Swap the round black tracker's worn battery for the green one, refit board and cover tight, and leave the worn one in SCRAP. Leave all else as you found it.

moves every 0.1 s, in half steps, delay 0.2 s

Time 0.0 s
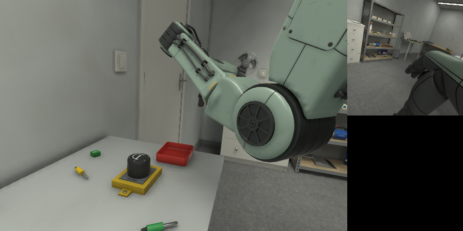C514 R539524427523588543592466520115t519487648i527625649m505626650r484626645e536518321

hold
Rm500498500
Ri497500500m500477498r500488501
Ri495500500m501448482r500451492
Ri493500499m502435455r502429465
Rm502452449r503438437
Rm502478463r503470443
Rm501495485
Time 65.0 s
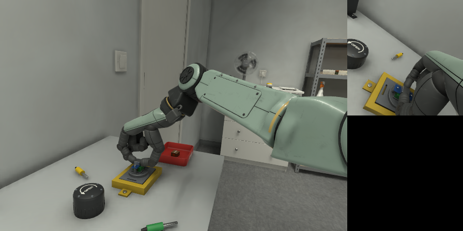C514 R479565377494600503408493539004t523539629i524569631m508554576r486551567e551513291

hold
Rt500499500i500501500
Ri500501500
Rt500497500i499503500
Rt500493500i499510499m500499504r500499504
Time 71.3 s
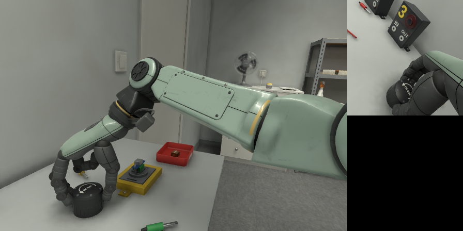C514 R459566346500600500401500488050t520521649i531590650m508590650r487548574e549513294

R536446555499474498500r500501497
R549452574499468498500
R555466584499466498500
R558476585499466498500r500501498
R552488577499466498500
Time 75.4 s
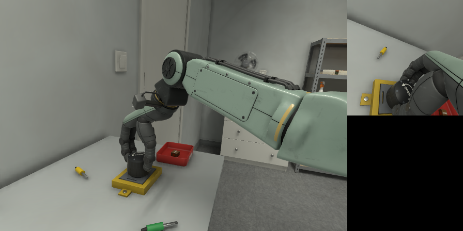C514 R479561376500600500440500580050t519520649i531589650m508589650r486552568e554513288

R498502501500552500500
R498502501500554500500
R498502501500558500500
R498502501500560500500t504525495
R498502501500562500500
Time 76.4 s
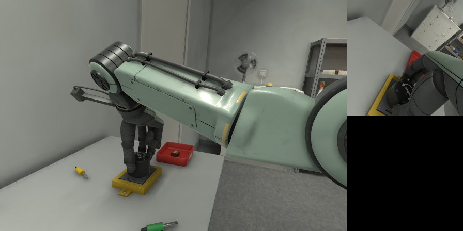C514 R480561376500600501545500589050t519520649i531589650m508589650r486552568e540512300

R498502501497550499500t501509499i499496499m500496499
R498502501497538499500t500499500i500501500m500500499
R498502501498522501500m500501500
Rt501499500i500501500
Rm500501500
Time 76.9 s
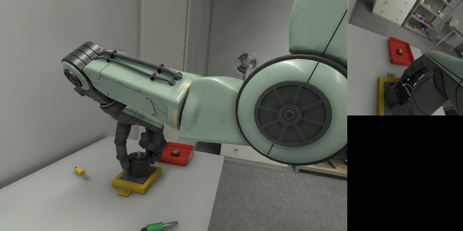C514 R480561376500600501580499560053t519518649i531590650m508591650r486552568e529510307

Rt501498500i500502500m500502500
Rt501495500i500507500m500506500r500499502
R500500500t500494500i500510500m500508500r500498506
Rt500497500i500506500m500505500
R500500500500496500500i500501500r500499507
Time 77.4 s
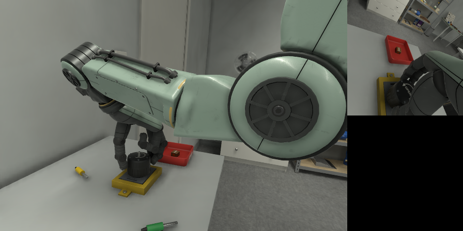C514 R479561376500600500581500559064t520514649i531597650m508597650r487551570e529510307

R500500500500484500500t500501500r500499506
R500500500500468500500r500499505
R501500497500452500500t500501500r500499503
R501500497500442500500r500499502
R502500499500438500500
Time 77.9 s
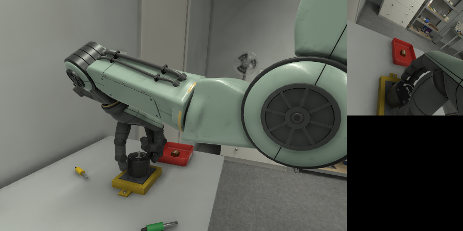C514 R479561377500600500569500572066t519513649i531598650m508599650r487549578e532511305

R500500500500438500500
R500500500501438502500
R500500500501438502500
R500500500501438502500
R500500500501440502500
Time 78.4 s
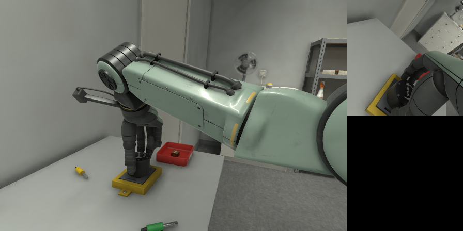C514 R479561376501600500510500599066t519514649i531598650m508599650r487548580e548513294

R500500500501442502500
R500500500501444502500
R500500500501446502500
R500500500500448500500
R502500499500448500500
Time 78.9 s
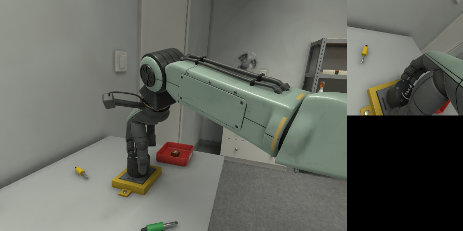C514 R479561376501600500460500592066t519514649i531598650m508599650r487548580e554513289

R501500502500448500500
R501500502498448501500
R500500500498446501500
R500500500500444500500
R500500500500442500500
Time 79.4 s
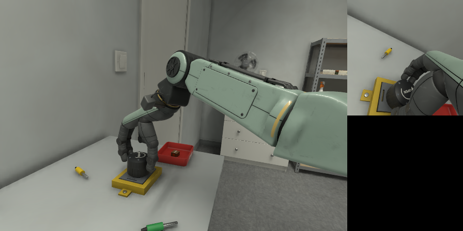C514 R479561376500600500417500556066t519514649i531598650m508599650r487548580e552513291

R500500500500440500500
R500500500500438500500
R500500500497438499500
R500500500497438499500
R500500500499438498500
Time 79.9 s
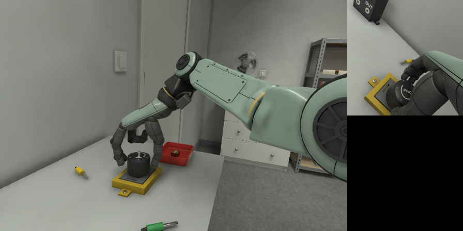C514 R479561376500600501400500501066t519514649i531598650m508599650r487548580e546513303

R502500499499440498500
R500500500497440499500
R500500500499438498500
R499500498499440498500t500501500i500499500m500499500
R499500498499450498500t500505500i500495500m500495500
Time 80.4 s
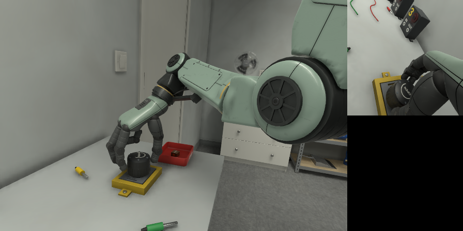C514 R479561376500600501417500444066t519514649i531598650m508599650r487548580e538509319

R500500500499464498500
R500500500499480498500t500505500i500495500m500495500
Rt500504500i500494500m500495500
Rt500499500i500494500m500495500
R500500500500504500500i500498500m500495500
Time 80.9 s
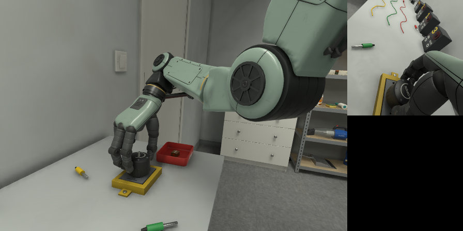C514 R479561376500600500437501423057t520518649i531593650m508593650r487548580e533506326

R500500500500516500500t500504499i499497499m500499499
R502500499500530500500t501515498i499494498m500496498r500501497
R502500499500546500500t501524496i499490498m500492497r500500496
R500500500501558502500t502524496i499489498m500490497
R500500500501562502500t502524496i499488498m500489497r500500497
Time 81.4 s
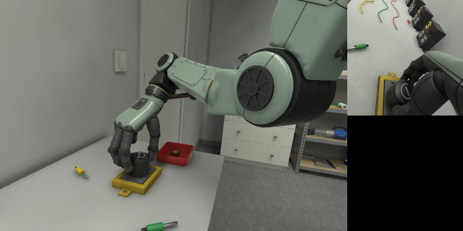C514 R479561376501600500421501439052t519519648i531590650m508591649r487549577e537508321

R500500500500562500500i498487498r500500497
R500500500500560500500r500500497
R500500500503560501500r500501497
R500500500503562501500t503524496r500501497
R500500500502562499500
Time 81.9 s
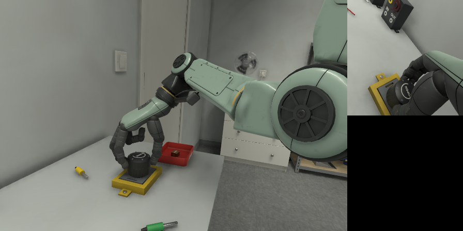C514 R479561376501600500400501494051t519519648i531589650m508590649r487549573e545512305

R500500500500562500500i499488498r500501497
R500500500501562502500
R500500500503560501500
R500500500502558499500r500501498
R500500500500554500500
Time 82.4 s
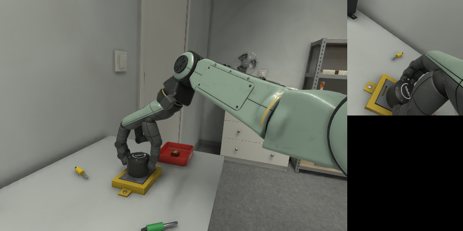C514 R480561376500600499411500546051t519520649i531589650m509590649r487550569e550513294

R500500500500552500500
R498500501502552499500
R500500500502552499500
R499500498501552502500
R499500498500554500500
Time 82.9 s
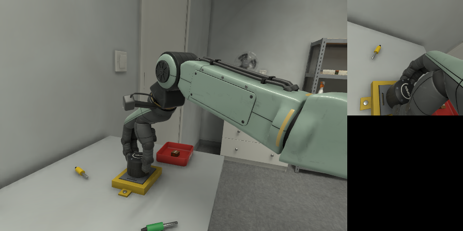C514 R480561376501600500451500587051t519520649i531589650m509590649r486551567e555513288

R500500500500556500500
R498500501500558500500
R498500501500560500500
R500500500499562498500
R500500500499562498500t504524496m499489498r500501500
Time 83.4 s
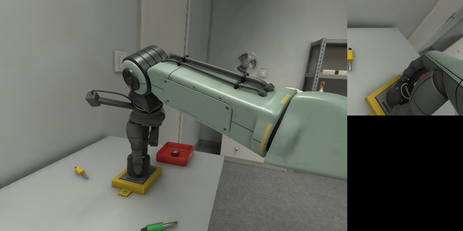C514 R480561376500600500497500600051t519520648i531589650m509590649r486551567e552513291

R498500501500562500500
R498500501498562501500
R500500500497562499500
R500500500497562499500t504521496i498489498m500490497
R497500499499554498500t501510499i499495499m500496499
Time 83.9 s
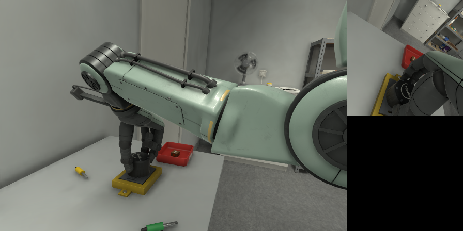C514 R480561376500600501559500581051t520520649i531590650m508590650r486552567e537512301

R499500498499540498500t499500500i501500500m500501500
R500500500497524499500t499500500i501501500
R500500500t500499500m500501500
Ri499501500
Rt501498500i499502500m500502500
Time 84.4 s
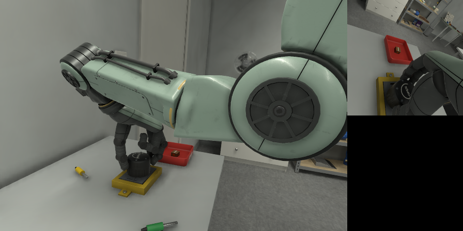C514 R480561376500600501582499558055t519518649i532591650m508592650r486552567e529510307

Rt501495500i499507500m500506500r500499502
Rt500495500m500507500r500498506
Rt500497500m500504500
Rr500499506
R500500500500490500500t500501500r500499506
R500500500500474500500r500499506
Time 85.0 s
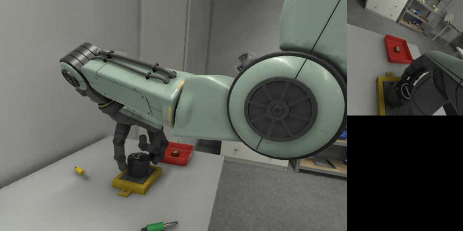C514 R480562376501600500582499558066t519513649i531598650m508599650r487550573e528510307

R500500500500458500500r500499504
R500500500501446502500
R502500499501440502500
R502500499500438500500
R500500500500438500500
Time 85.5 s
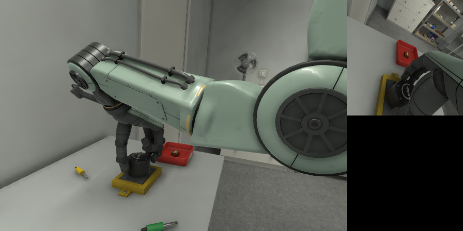C514 R479562376501600500561500579065t519514649i531598650m508598650r487549579e536512302

R500500500501438502500
R500500500501438502500
R502500499501438502500
R500500500501442502500
R500500500501444502500
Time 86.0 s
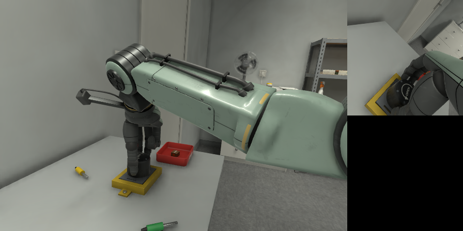C514 R480562376501600500504500600065t519514649i531598650m508598650r487549579e550513293

R500500500501446502500
R501500502500448500500
R501500502500450500500
R500500500501448502500
R500502500498448501500
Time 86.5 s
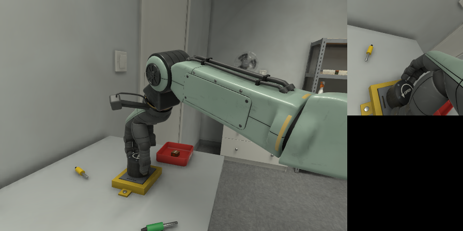C514 R479561376501600500448500585065t519514649i531598650m508598650r487549579e554513288

R500500500498448501500
R500500500500446500500
R500500500500442500500
R500500500500440500500
R500500500500440500500
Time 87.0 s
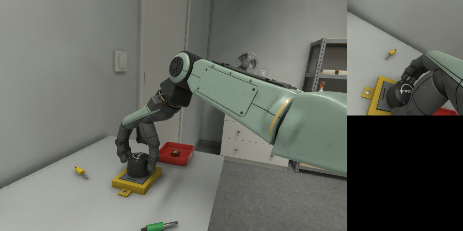C514 R479562376500600500412500548065t519514649i531598650m508598650r487549579e550513293

R500500500499438498500
R500500500497438499500
R500500500497438499500
R500500500499438498500
R500500500499438498500
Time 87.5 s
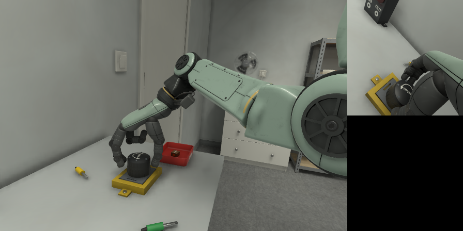C514 R479562376500600500400500497065t519514649i531598650m508598650r487549579e545512304

R500500500497438499500
R500500500497438499500
R500500500499444498500t500503500i500497500m500497500
R500500500499456498500t500505500i500495500m500495500
R500500500500470500500m500495500
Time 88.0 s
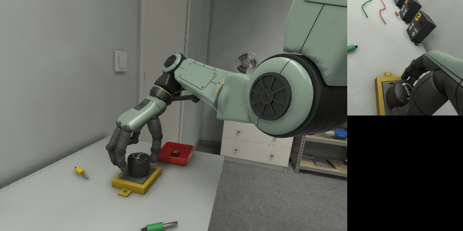C514 R479562376500600500420500440065t519514649i531598650m508598650r487549579e537508321

R499500498500486500500t500504500i500495500m500495500
Rt500504500i500495500m500495500
Rt500499500i500495500m500495500
R500500500500506500500i500500499m500499500
R500500500500522500500t500508499i500497499m500497499
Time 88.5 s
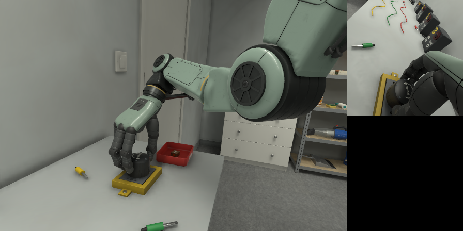C514 R479562376500600500436500423054t520518649i531592650m508592650r487549579e533506326

R500500500500538500500t501518498i499494499m500495498r500500497
R502500499500550500500t502526496i499489499m500490497
R502500499500560500500t502524496m500490497r500500496
R500500500500562500500t503524495i499487498m500488497r500500497
R499500498502562499500r500500497
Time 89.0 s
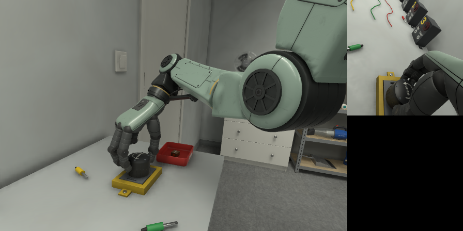C514 R479562376500600500415500447051t519520649i531591650m508590650r487549577e539510317

R499500498502562499500r500500497
R500500500501562502500r500501497
R500500500501562502500
R499500498502562499500i498488498r500501497
R499500498502562499500
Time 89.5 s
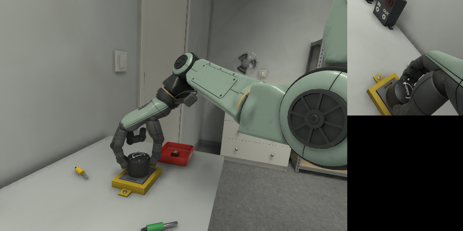C514 R479562376500600499400500499051t519520648i531590650m508589650r487549572e545512304

R499502498502562499500r500501497
R499502498502560499500
R499500498503558501500
R499500498503554501500t504524496r500501499
R500500500500552500500
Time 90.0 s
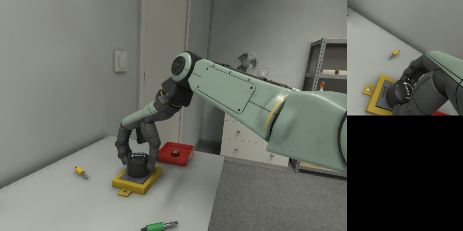C514 R479562376501600499416501555051t519520648i531590650m508589650r487550568e551513291

R500500500500552500500
R499502498502552499500
R499500498501552497500
R497500499499554498500
R498502501500556500500
